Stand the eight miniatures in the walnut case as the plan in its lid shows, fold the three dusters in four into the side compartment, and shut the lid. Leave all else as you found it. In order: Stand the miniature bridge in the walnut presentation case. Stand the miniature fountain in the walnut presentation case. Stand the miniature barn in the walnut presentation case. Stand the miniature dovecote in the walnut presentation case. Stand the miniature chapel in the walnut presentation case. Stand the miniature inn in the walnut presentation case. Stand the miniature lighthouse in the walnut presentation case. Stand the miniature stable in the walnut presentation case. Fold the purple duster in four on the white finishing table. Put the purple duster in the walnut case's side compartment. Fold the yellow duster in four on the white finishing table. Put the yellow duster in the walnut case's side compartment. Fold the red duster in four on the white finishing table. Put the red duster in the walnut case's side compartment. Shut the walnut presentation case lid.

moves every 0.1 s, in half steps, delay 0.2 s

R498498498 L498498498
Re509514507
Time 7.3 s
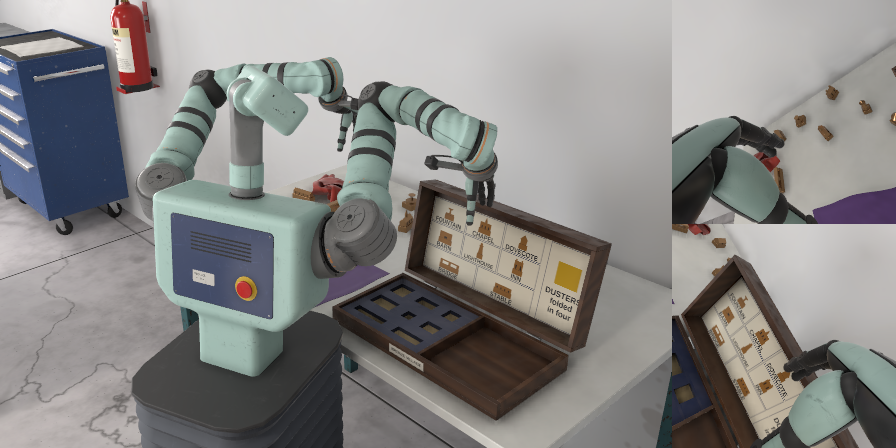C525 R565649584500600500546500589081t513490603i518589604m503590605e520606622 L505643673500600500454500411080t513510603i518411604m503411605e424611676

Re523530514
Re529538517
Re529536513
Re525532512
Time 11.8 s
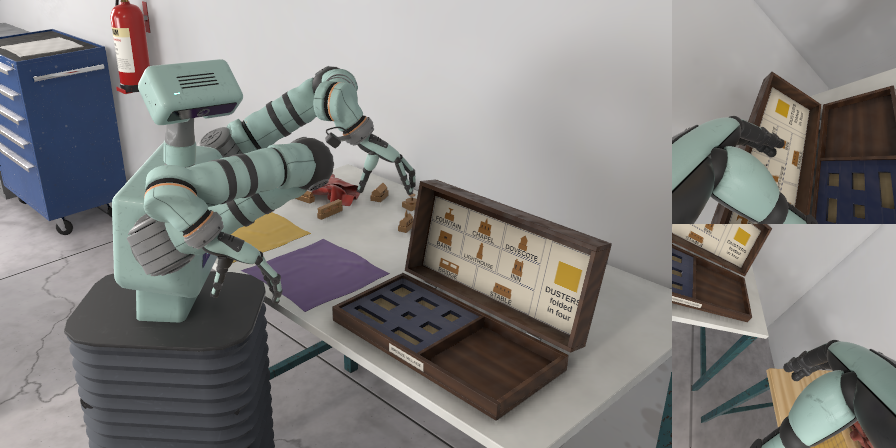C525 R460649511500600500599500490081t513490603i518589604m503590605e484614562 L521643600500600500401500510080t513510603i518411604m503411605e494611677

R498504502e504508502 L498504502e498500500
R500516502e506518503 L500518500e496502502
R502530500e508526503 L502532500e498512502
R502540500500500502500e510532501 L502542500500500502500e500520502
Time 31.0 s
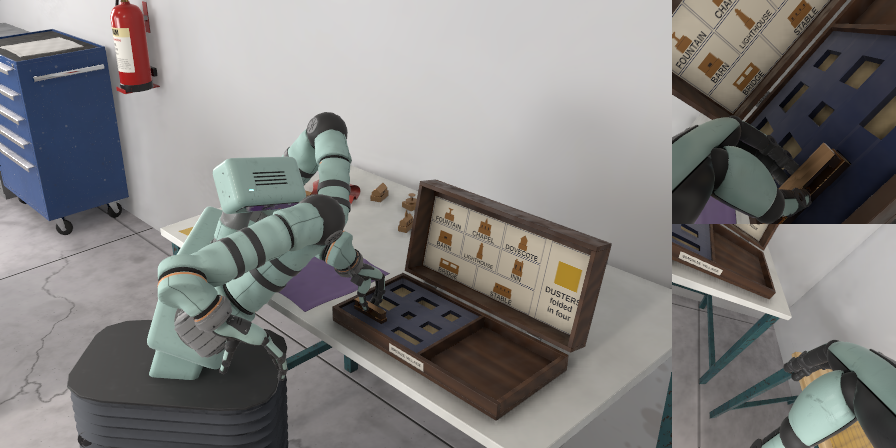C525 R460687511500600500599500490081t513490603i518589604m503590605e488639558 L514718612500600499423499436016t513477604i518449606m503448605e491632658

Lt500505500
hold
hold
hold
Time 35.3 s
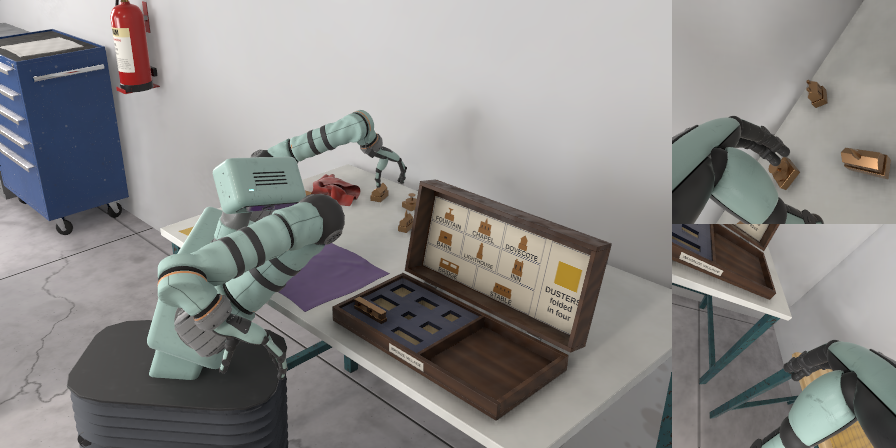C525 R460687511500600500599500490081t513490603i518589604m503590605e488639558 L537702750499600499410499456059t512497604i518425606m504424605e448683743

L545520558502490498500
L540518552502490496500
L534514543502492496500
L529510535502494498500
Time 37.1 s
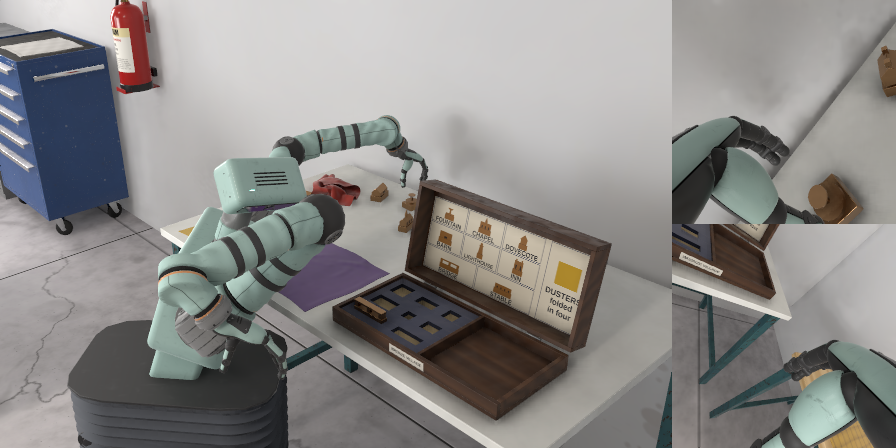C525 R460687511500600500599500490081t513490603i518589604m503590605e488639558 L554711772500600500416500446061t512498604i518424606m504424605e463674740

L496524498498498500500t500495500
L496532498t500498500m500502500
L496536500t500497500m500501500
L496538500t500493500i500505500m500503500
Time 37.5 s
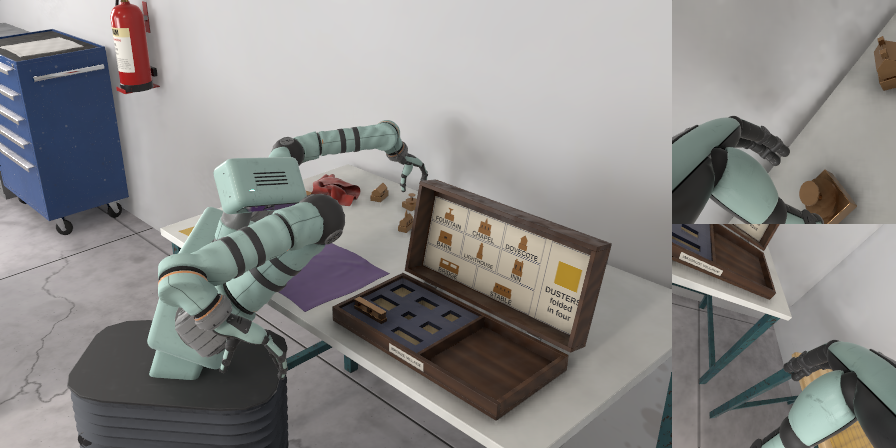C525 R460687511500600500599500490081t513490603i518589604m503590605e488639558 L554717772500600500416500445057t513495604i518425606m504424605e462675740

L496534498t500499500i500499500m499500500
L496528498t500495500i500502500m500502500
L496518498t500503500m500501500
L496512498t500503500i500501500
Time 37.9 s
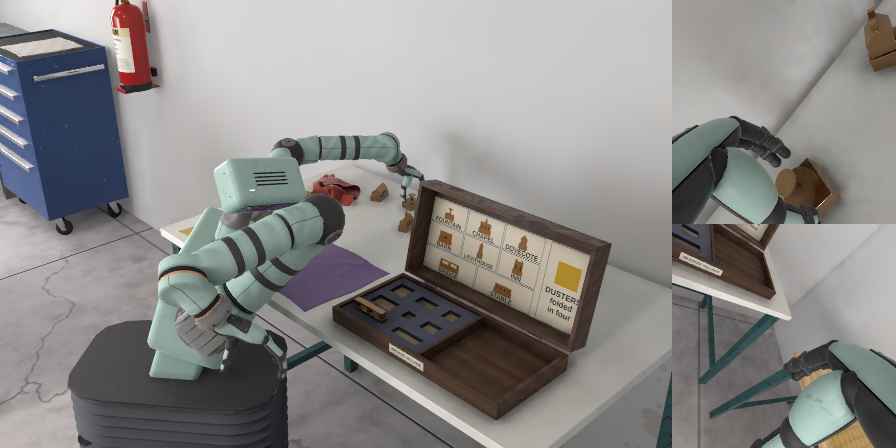C525 R460687511500600500599500490081t513490603i518589604m503590605e488639558 L553726772500600500416500445053t513491605i518426606m503426605e462676741

L498506498
L498498498
hold
hold
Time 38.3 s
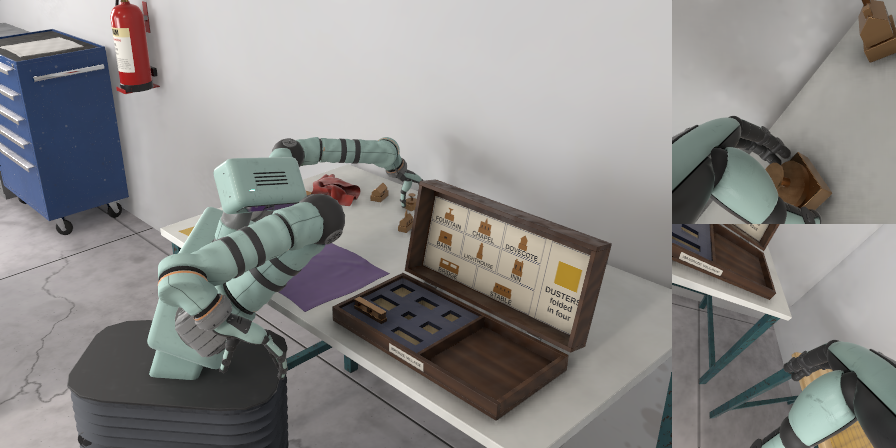C525 R460687511500600500599500490081t513490603i518589604m503590605e488639558 L553728772500600499416500445054t512494605i518427606m503427605e462676740

Lt500497500i500501500m500503500
Lt500495500i500503500m500505500
Lm500505500
Lt500495500i500503500m500505500
Lt500496500i500504500m500505500
Lt500496500i500504500m500505500
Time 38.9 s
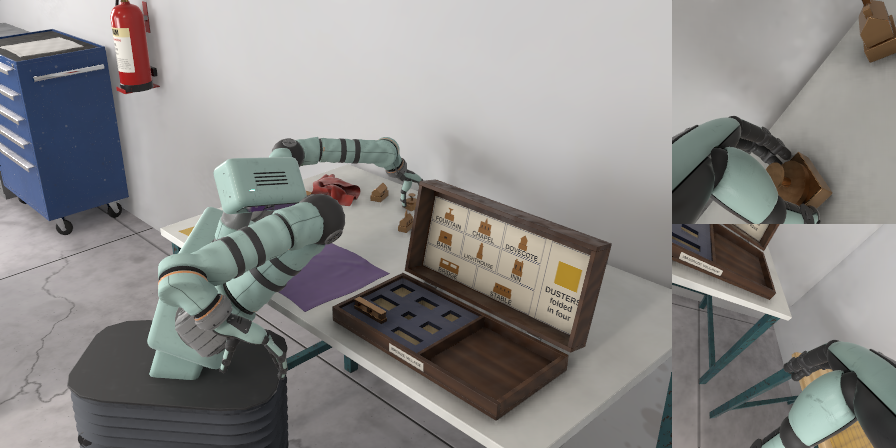C525 R460687511500600500599500490081t513490603i518589604m503590605e488639558 L553728772500600499416500445046t513489605i518430606m503432605e462676741

Lt500501500i500504500m500505500
L498496498i500505500m500501500
Li500506500
Li500506500
Lt500496500i500503499m500502499
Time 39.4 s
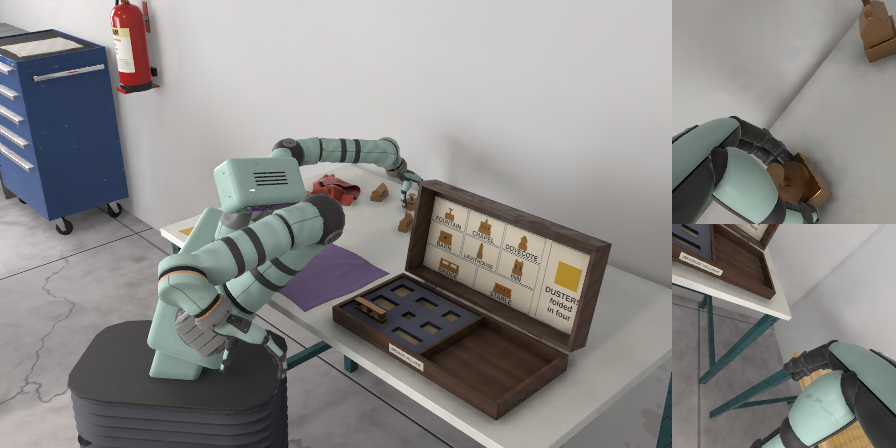C525 R460687511500600500599500490081t513490603i518589604m503590605e488639558 L554728772500600499416500445041t512490605i518435606m503435606e462676740

Lt501489499i500506499m500504499
Lt501483498i499510498m500506499
Lt501483497i499511497
Lt501482497i499512497m500507498
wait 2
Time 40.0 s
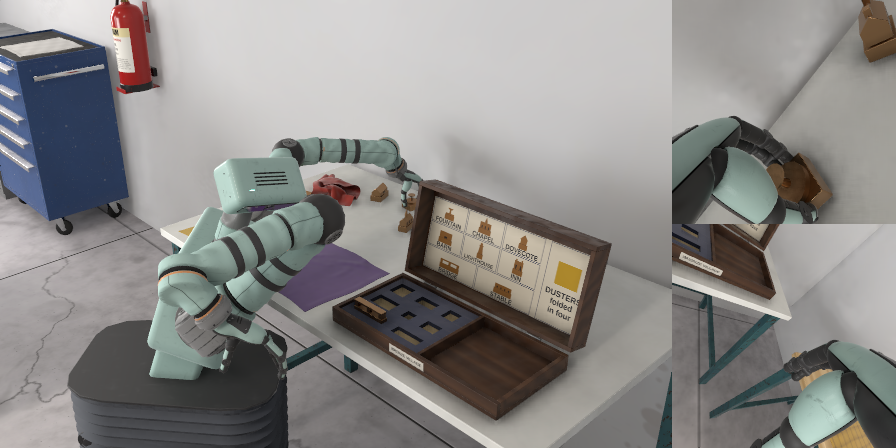C525 R460687511500600500599500490081t513490603i518589604m503590605e488639558 L553728772500600499416500445038t512488605i517438605m503437605e462676740

L496484498
L496474498
L496458496
L495444493
L489432487502502500500
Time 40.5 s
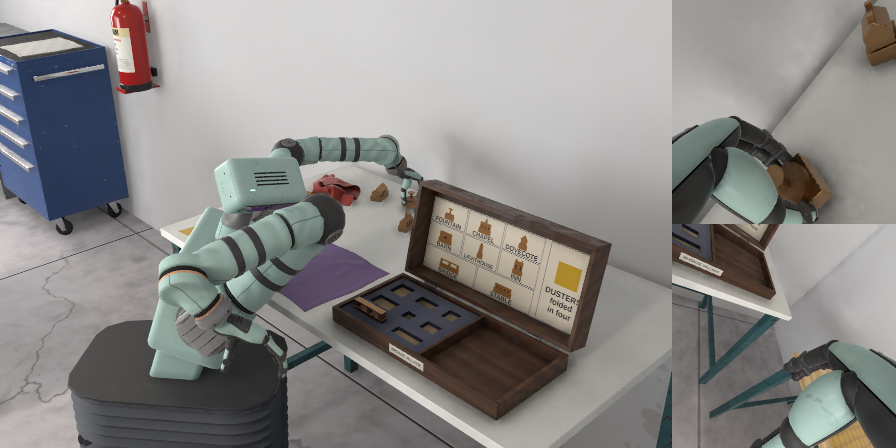C525 R460687512500600500599500490081t513490603i518589604m503590605e488639558 L553724772500600499416500445038t512488605i517438605m503437605e461676741

L484426476502504500500
L472434459500506500500
L461446444500508500500
L454458436500510500500
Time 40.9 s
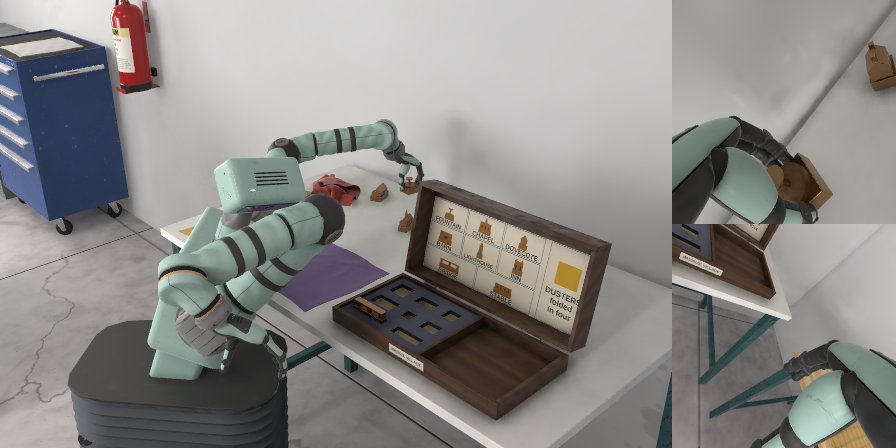C525 R460687511500600500599500490081t513490603i518589604m503590605e488639558 L550710767500600500415500447038t512488605i517438605m503437605e457676742

L450464431500510500500e463520507
L450466429500510502500e467522505
L452466429498510502500e474518504
L452466429498510502500e478512502
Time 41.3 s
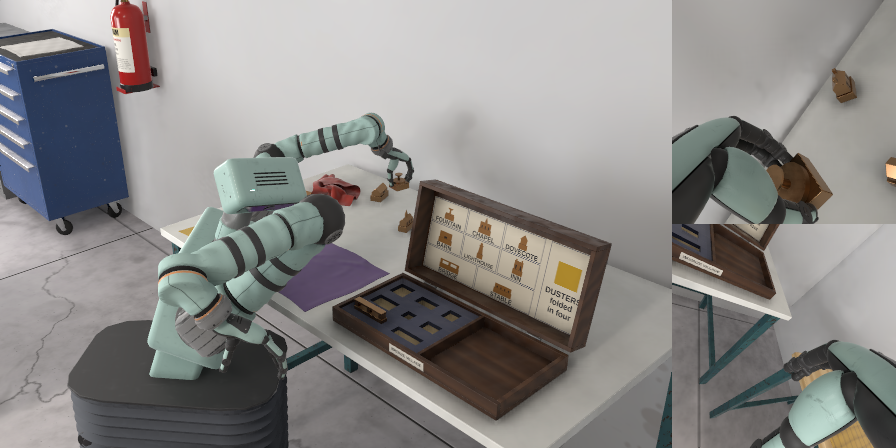C525 R460687511500600500599500490081t513490603i518589604m503590605e488639558 L540703753501600501412501453038t512488605i517438605m503437605e447681743

L452468427498510502500
L457470424498510502500
L463472420498510502500
L469474419500510502500e504496500
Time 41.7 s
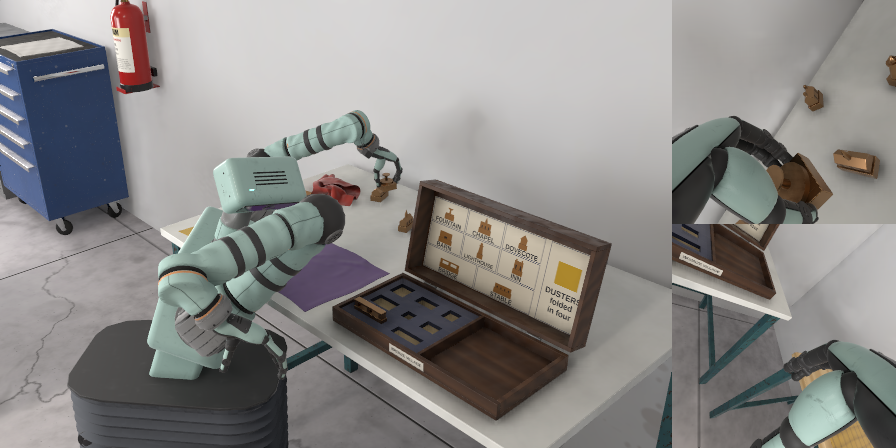C525 R460687511500600500599500490081t513490603i518589604m503590605e488639558 L530697738501600501408501460038t512488605i517438605m503437605e442684744

L475478415500510502500e514490499
L480480414498510502500e518486500
L480482412498510502500
L480480412498510500500
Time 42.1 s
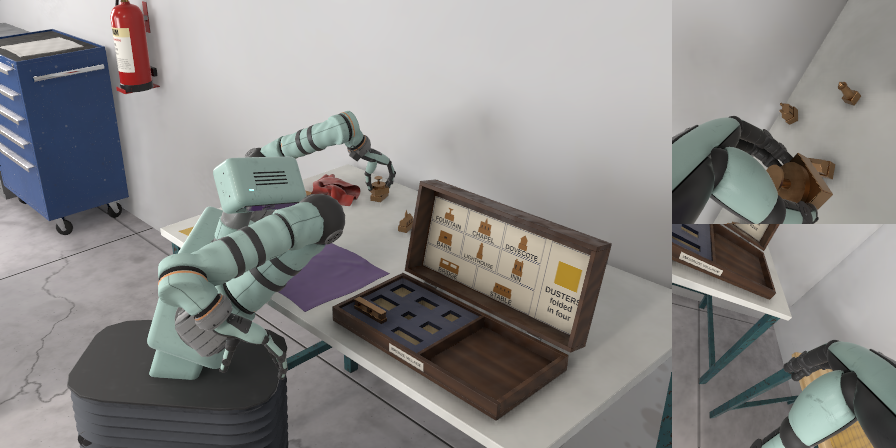C525 R460687511500600500599500490081t513490603i518589604m503590605e488639558 L525693721501600501406501466038t512488605i517438605m503437605e443682743

L480482412498510500500
L480482412500510502500
L482482414500510502500
L482482412498510502500
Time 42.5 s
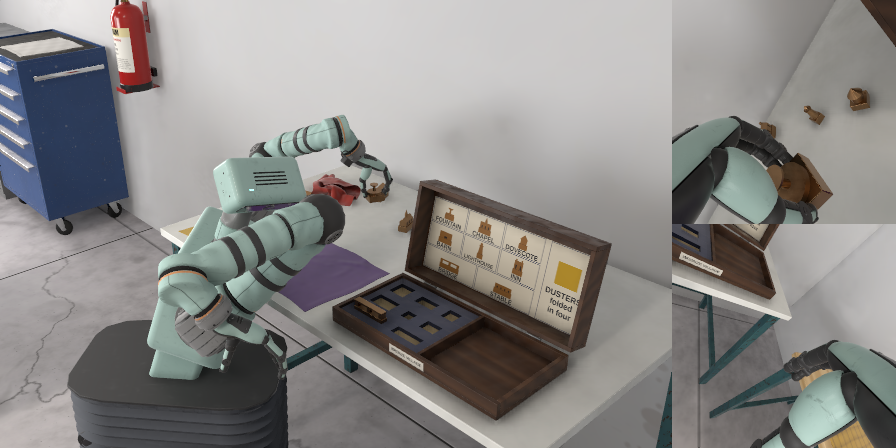C525 R460687511500600500599500490081t513490603i518589604m503590605e488639558 L521690702501600501404501473038t512488605i517438605m503437605e448677743

L482484412498510502500
L486486410
L492490411
L496496409
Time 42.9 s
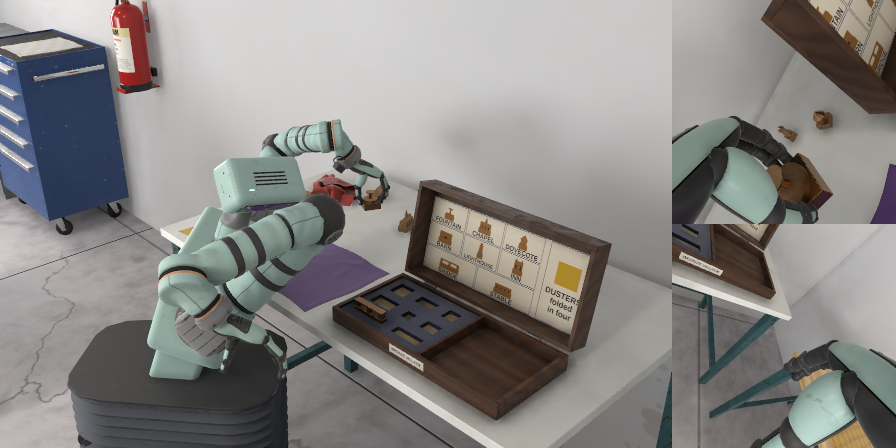C525 R460687511500600500599500490081t513490603i518589604m503590605e488639558 L518688684500600501402501479038t512488605i517438605m503437605e460670739

L500498410498498500500e574452454
L502500412498496500500e571448444
L502500412500494500500
L504504414500492500500
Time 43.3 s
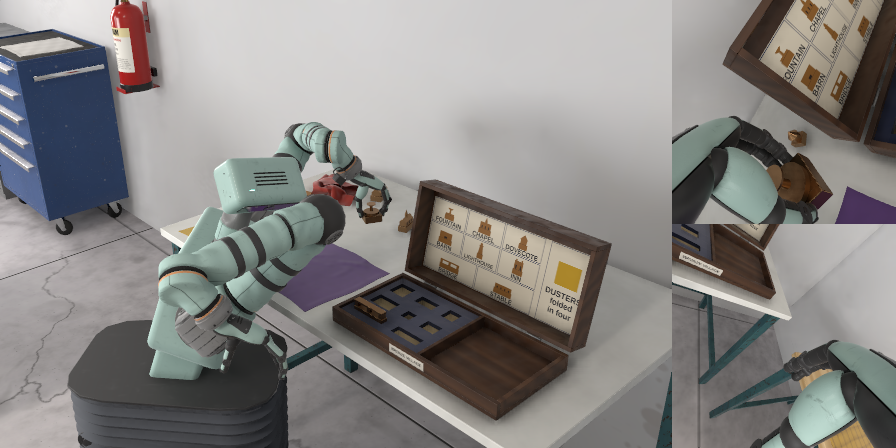C525 R460687511500600500599500490081t513490603i518589604m503590605e488639558 L519688664500600500403500477038t512488605i517438605m503437605e476659730

L509508417498490500500
L519522425498482500500
L530534436500472500500
L538540453500468500500t500482497i500511498
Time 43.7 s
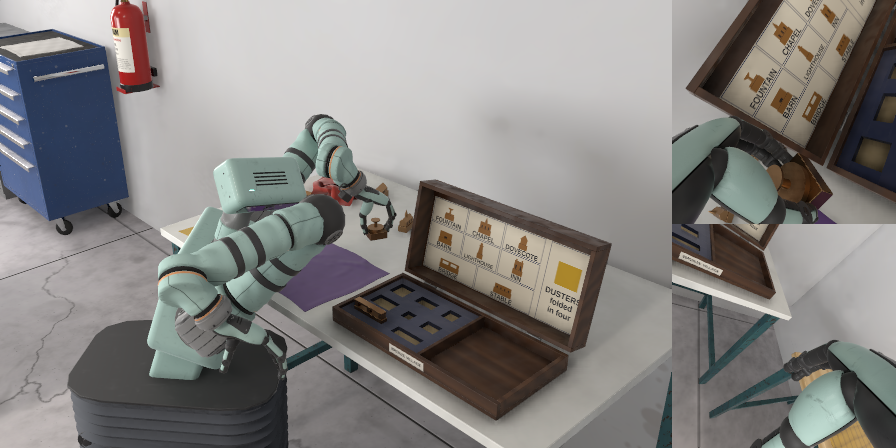C525 R460687511500600500599500490081t513490603i518589604m503590605e488639558 L521692646500600500405500468038t512488605i517438605m503437605e490650713

L541544468498466498500
L538548477498468498500
L534550481498470498500
L525550488498478500500e524506458
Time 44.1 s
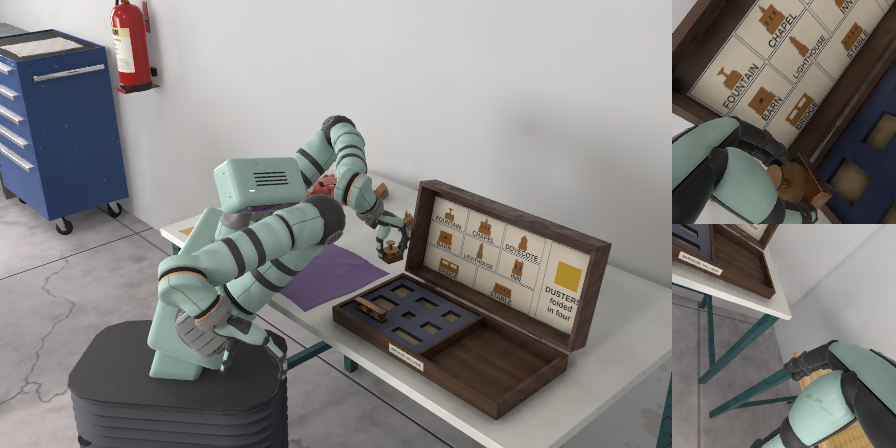C525 R460687511500600500599500490081t513490603i518589604m503590605e488639558 L530703638500600501416500446038t512488605i518438605m503437605e499648698

L514550495500486500500e519508472
L506542501500492498500e518514483
L502534504e513512491
L500526504498498500500e507506493
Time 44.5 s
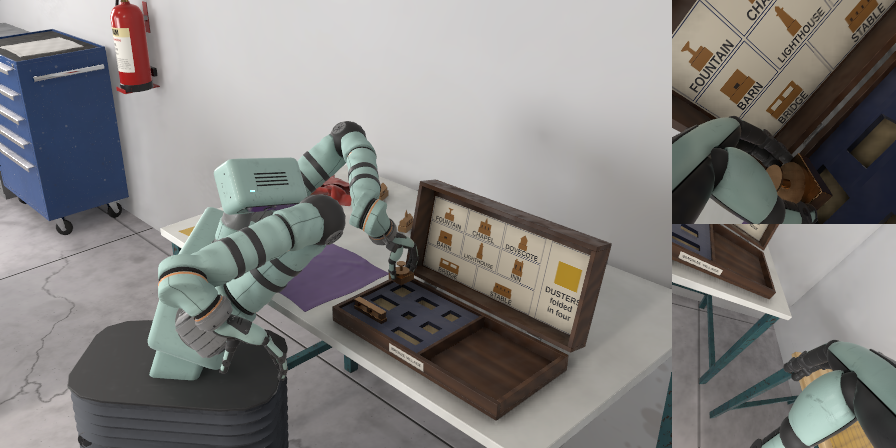C525 R460687511500600500599500490081t513490603i518589604m503590605e488639558 L535714636500600501424501436038t511488605i518438605m503437605e504649691

L500516502e505504492
L498506502500498500500
hold
hold
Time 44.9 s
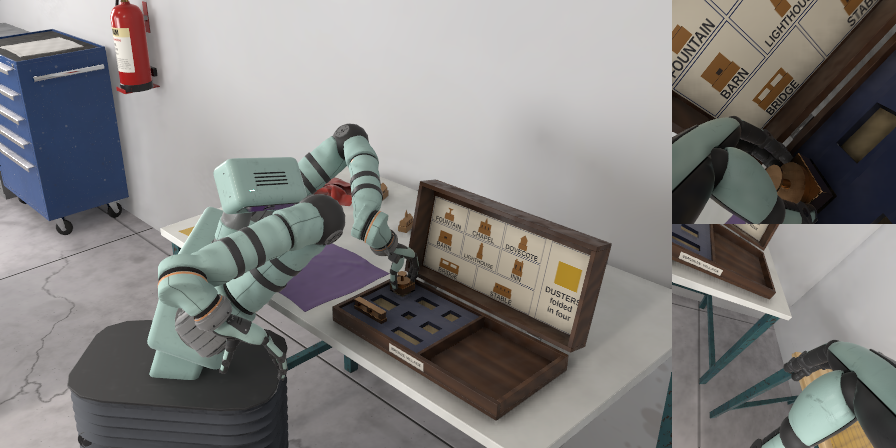C525 R460687511500600500599500490081t513490603i518589604m503590605e488639558 L535719637500600500425500434038t511488605i518438605m503437605e504649690

L498494500
hold
L498496502
L498498504
L498500504500498500500
L498502502
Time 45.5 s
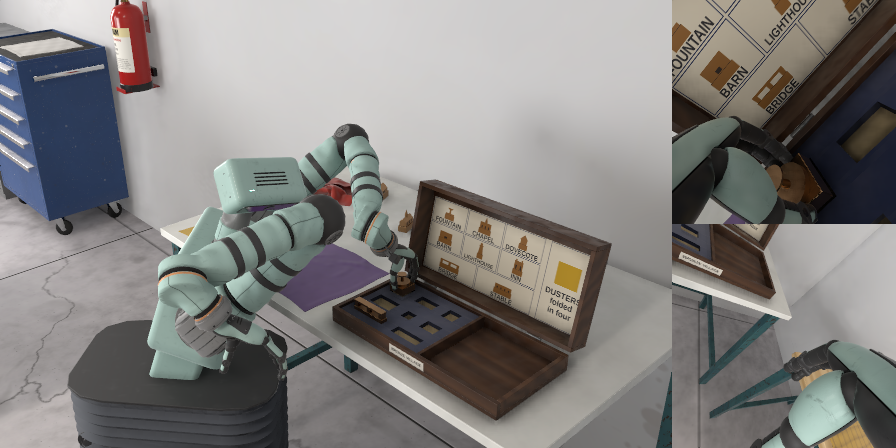C525 R460687511500600500599500490081t513490603i518589604m503590605e488639558 L535719637500600500425500434038t511488605i518438605m503437605e504650690

L498504500
L498506502
L498504502
hold
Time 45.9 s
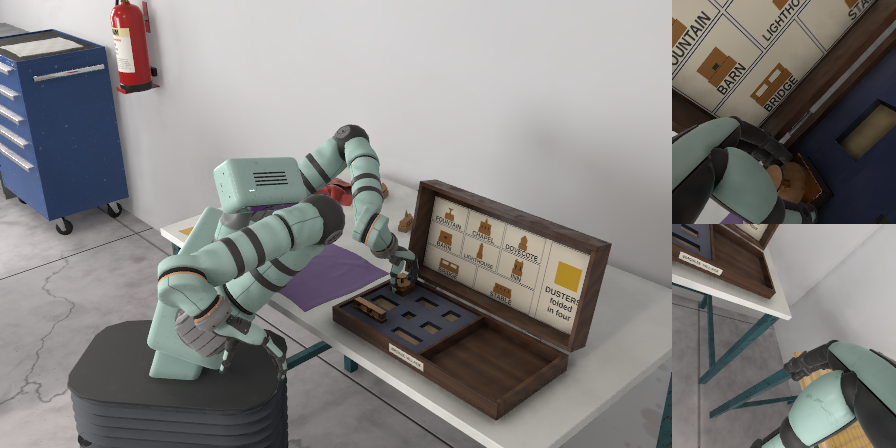C525 R460687511500600500599500490081t513490603i518589604m503590605e488639558 L535721637500600500425500434038t512488605i518438605m503437605e505650690

Lt502482497m500506499
hold
hold
L498496502t501491499i500505499m500503499
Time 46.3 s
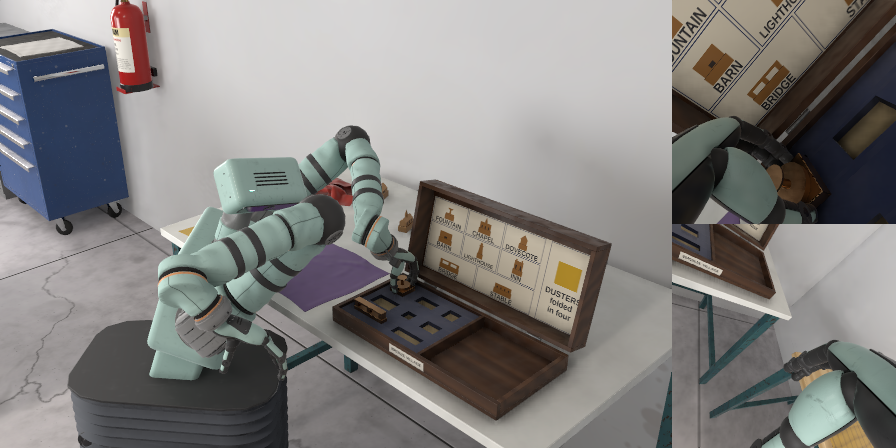C525 R460687511500600500599500490081t513490603i518589604m503590605e488639558 L535722637500600500425500434038t512488605i518438605m503437605e505650690

Lt499500500i500501500m500500499
Lt500501500i500499500m500499500
Lt500501500i500498500m500498500
Lt500501500i500498500m500498500
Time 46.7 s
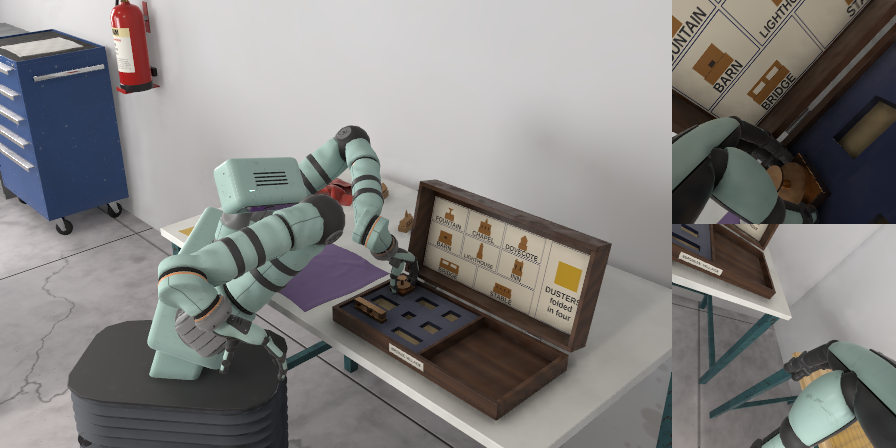C525 R460687511500600500599500490081t513490603i518589604m503590605e488639558 L535722637500600500425500434041t512490605i518437605m503436605e505650690

Lt500502500i500497500m500497500
Lt500504500i500494500m500495500
Lt501502500
Lt501500500
hold
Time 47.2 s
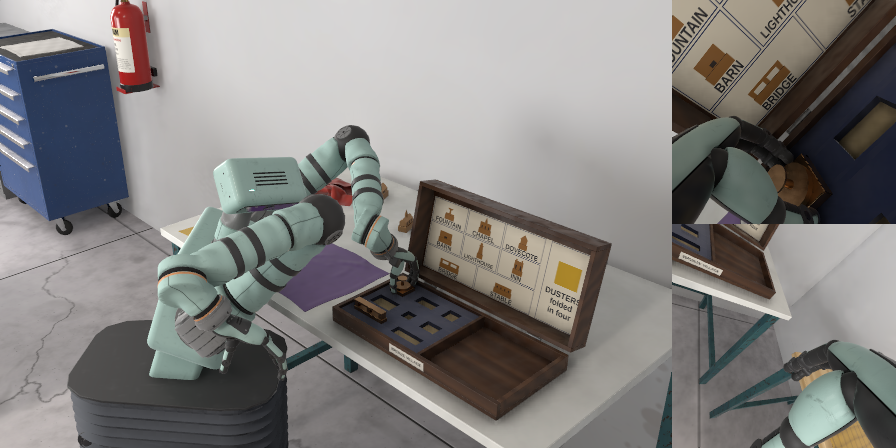C525 R460687511500600500599500490081t513490603i518589604m503590605e488639558 L535721637500600500425500434048t512493605i518432605m503432605e505650690

Lt500498500m500499500
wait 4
L498498504
hold
L498498502
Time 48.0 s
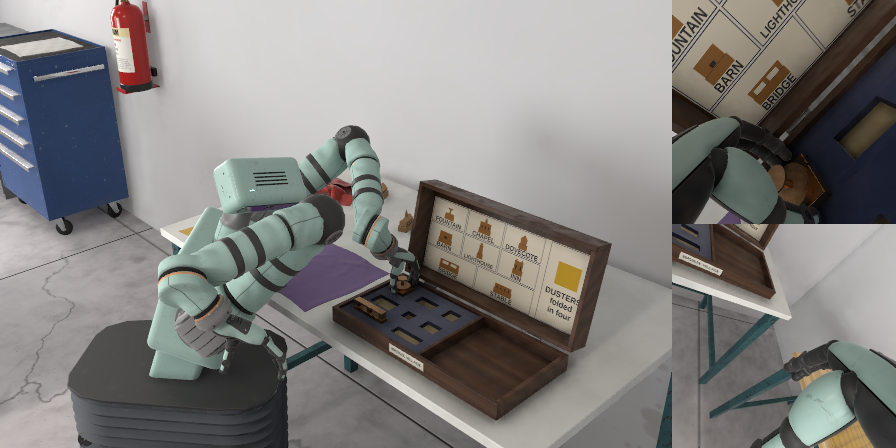C525 R460687511500600500599500490081t513490603i518589604m503590605e488639558 L535722637500600500425500434049t513492605i518430605m503430605e505650690

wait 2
L498486500500502500500
L498470500m500499500
L496452500500504500500
L494438501500508500500t500501500i500498500m500498500
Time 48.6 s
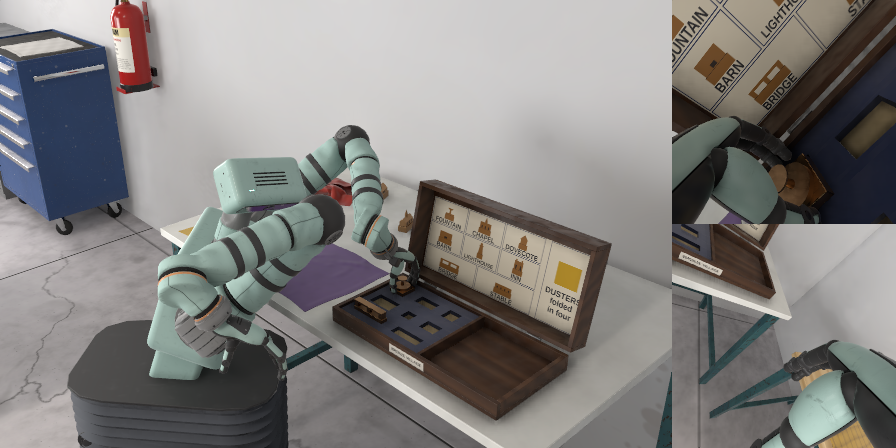C525 R460687511500600500599500490081t513490603i518589604m503590605e488639558 L535720637500600500425500434049t513492605i518430605m503430605e504649690

L483426509498516500500m500499500
L472422516498524500500t500503500i500497500m500498500
L462432525500530500500
L455444530502534500500t500503500i500498500m500497500
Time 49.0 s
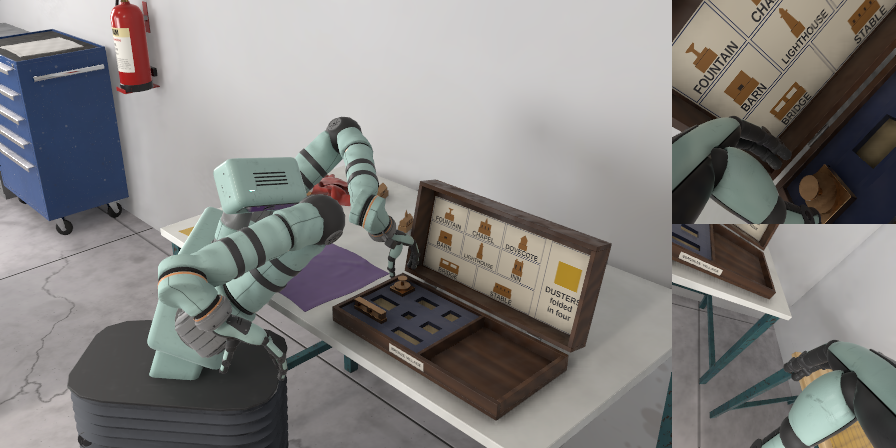C525 R460687511500600500599500490081t513490603i518589604m503590605e488639558 L533706638500600499419500441051t513492605i518429605m503429605e497644698

L455448536502534500500
L456452546500532500500t500503500i500497500m500497500
L462462563500526502500
L473470580500520502500t500503500i500497500m500497500
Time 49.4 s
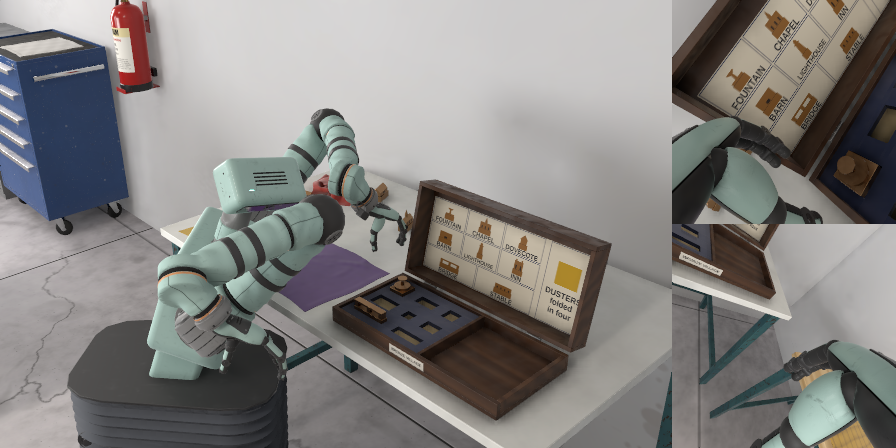C525 R460687511500600500599500490081t513490603i518589604m503590605e488639558 L524694645501600500407500464056t512495605i518426605m503426605e486646713

L482480589502514502500m500498500
L490488593502508500500t500503500i500498500m500498500
L494492594502506500500
L494494594t500502500i500498500m500498500
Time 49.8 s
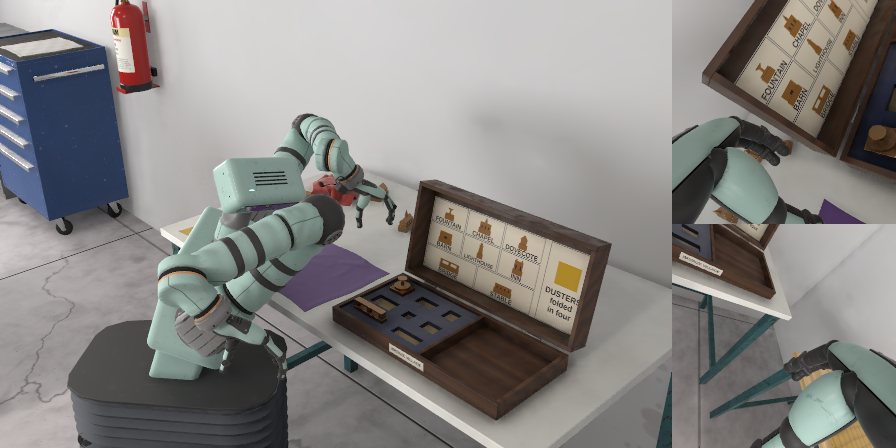C525 R460687511500600500599500490081t513490603i518589604m503590605e488639558 L518689663500600499403500477062t512498605i518423605m503423605e472659731

L496496592
L500500592500496500500t500501500i500498500m500498500
L506506593500490500500
L508510591502486502500t500501500m500498500
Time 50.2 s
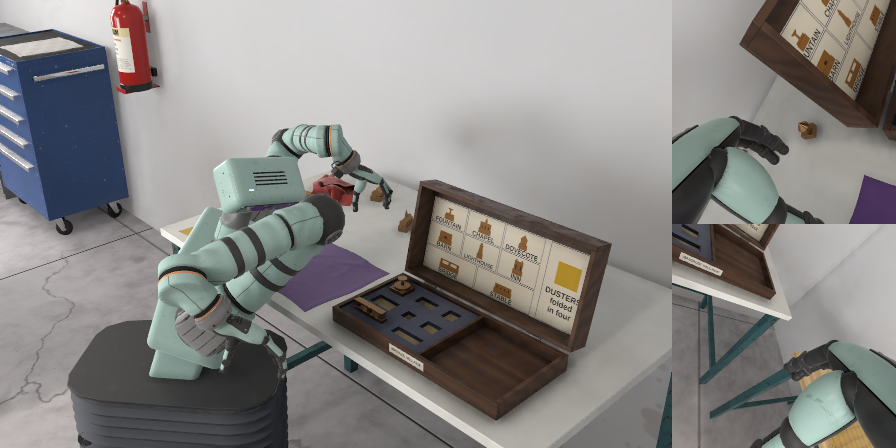C525 R460687511500600500599500490081t513490603i518589604m503590605e488639558 L518688683500600499402500479066t512500605i518421606m503421605e458672741

L510510591502484502500t500501500
L510510591502482500500t500502500i499499500
L510510589502482498500
L512510589502484498500i500498500m500499500
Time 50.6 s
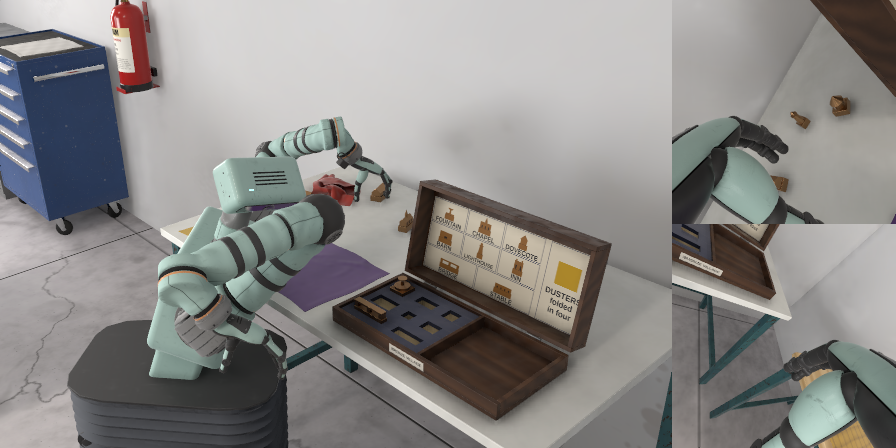C525 R460687511500600500599500490081t513490603i518589604m503590605e488639558 L520691704500600499405499470069t512501605i518420606m503420605e447680743

L512512591502484500500e482522502
L510512591502482500500t500501500m500498500e488520501
L510512589502482500500i500499500e488514501
L512514589502482500500t500501500e496508500
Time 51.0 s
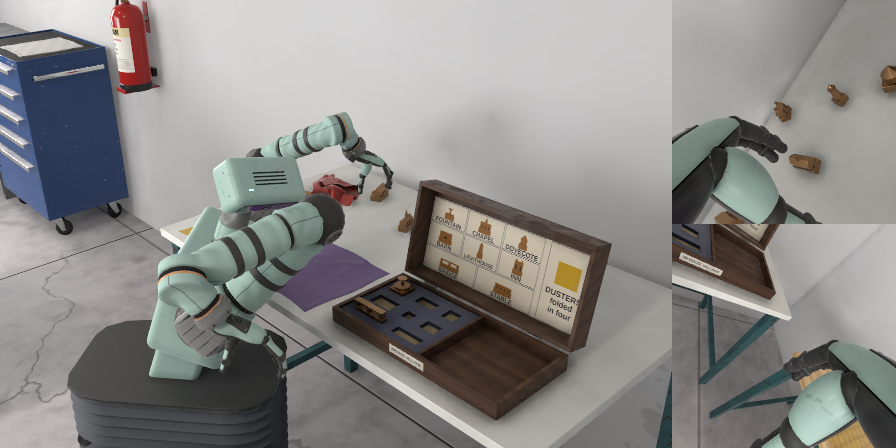C525 R460687511500600500599500490081t513490603i518589604m503590605e488639558 L523694724500600499409499459072t512503605i518418605m503419605e442685744

L510514589502478498500e498506500
L508518591502476498500t500501500i500499500m500499500e500504500
L508518589502474498500e502502500
L506520587502472498500t500501500i500499500m500498500e506500501
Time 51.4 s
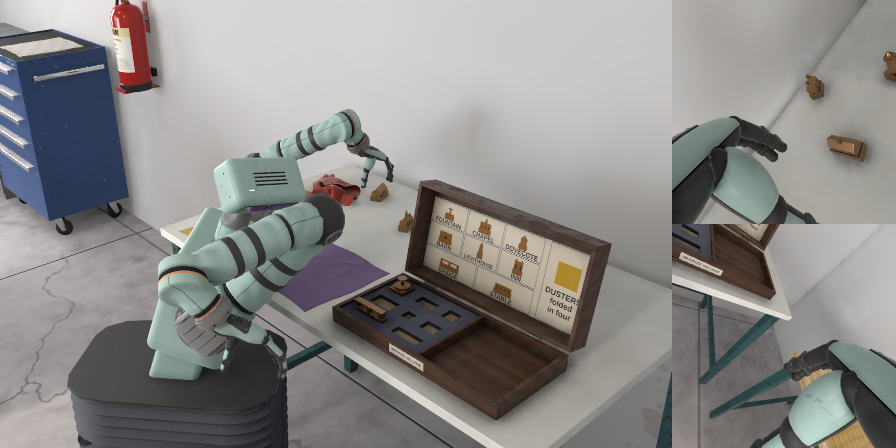C525 R460687511500600500599500490081t513490603i518589604m503590605e488639558 L525698744500600499416499446074t512504605i518417605m503417605e440688744

L506522589502472500500e512498501
L508522589502472500500t500501500i500499500
L508522587504470498500
L506522585504470498500t501501500i500499500
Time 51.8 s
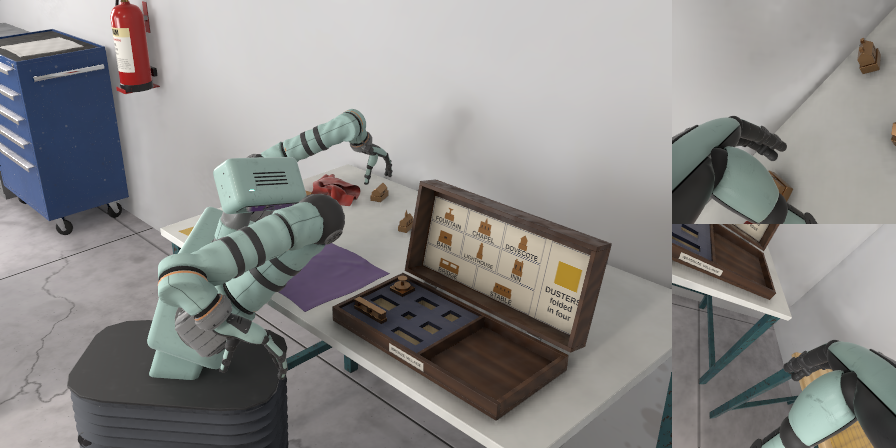C525 R460687511500600500599500490081t513490603i518589604m503590605e488639558 L527703764499600498428498430076t512505605i518416605m503416605e442687744

L505518579502474498500e530488501
L506516571502478500500m500499500
L505512561504480498500
L504510549504484498500
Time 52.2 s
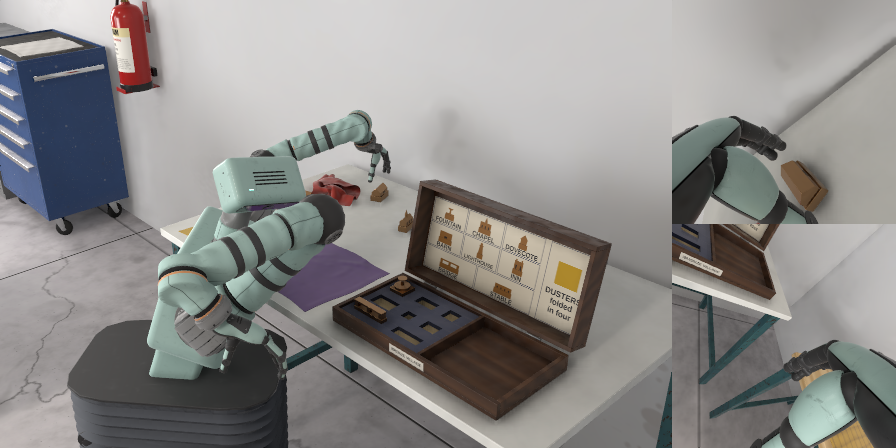C525 R460687511500600500599500490081t513490603i518589604m503590605e488639558 L529708782500600498444499417078t513506605i518415605m503415605e447684744

L503506536502488500500
L502502524502490500500
L499498512
hold
